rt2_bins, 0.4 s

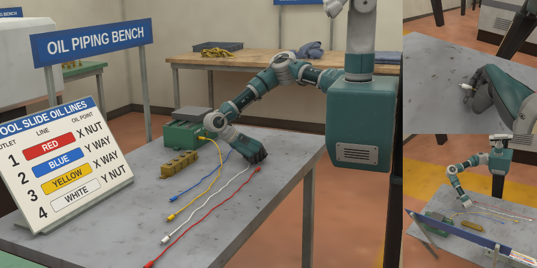R 427 -241 -5, -2 -47 -88, -100 5 0, 0, tips 19 35 105, 19 57 106, 6 43 68, -10 41 60, -21 40 55. Base. Camera -113 1278 619, 42 -85 -31, -90 -43 -5

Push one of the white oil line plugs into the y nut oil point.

0 129 127 136 129 127 130 255 128 128 128 128 128 128 128 128 125 128 129 127 128 129 126 128 128 128
